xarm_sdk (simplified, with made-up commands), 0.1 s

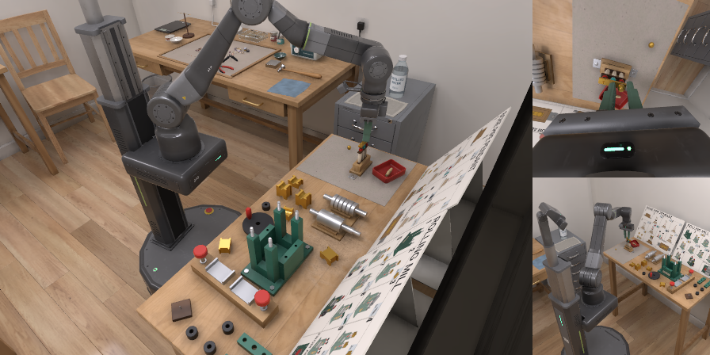R 668 193 118, -1 0 -100, -19 98 0, 19. Base. Camera 900 -751 753, -42 64 -64, 87 49 -7
arm.set_servo_cartesian([668.4, 192.7, 117.9, -179.9, -0.5, -169.1])
arm.set_gripper_position(151)
base.move(0.0, 0.0, 0.0)

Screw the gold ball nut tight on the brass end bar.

arm.set_servo_cartesian([669.2, 192.9, 117.8, -179.9, -0.5, -169.1])
arm.set_gripper_position(4)
base.move(0.1, 0.1, 0.0)
